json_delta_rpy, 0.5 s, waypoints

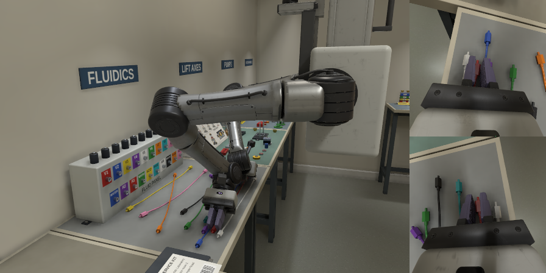R 324 -198 24, 1 -82 -57, -100 0 -1, 13. L 321 227 26, -2 82 -58, 100 2 0, 13. Base. Camera 52 976 494, 35 -90 -25, -93 -36 -2

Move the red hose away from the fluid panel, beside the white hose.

{"right": {"position": {"x": 0.5, "y": -0.1, "z": 0.1}, "rotation": {"roll": 0.1, "pitch": 0.0, "yaw": 0.1}, "grip": 0.28}, "left": {"position": {"x": 0.7, "y": 0.2, "z": -0.4}, "grip": 0.28}, "base": {"forward": 0.0, "left": -0.5, "turn_left": 0.0}}
